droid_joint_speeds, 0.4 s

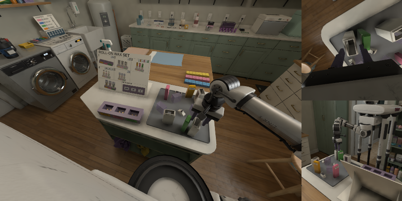R joints 85 103 -79 131 -73 87 -123, 580 -99 121, 1 3 -100, 17 98 3, 46. Torso joints 630. Base. Camera 244 28 561, 63 24 -74, 36 -93 0

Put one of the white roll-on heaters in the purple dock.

[0.02, 0.02, 0.01, 0.04, 0.01, 0.01, 0.04, 0.62, 0.000, 0.000, 0.000, 0.000]
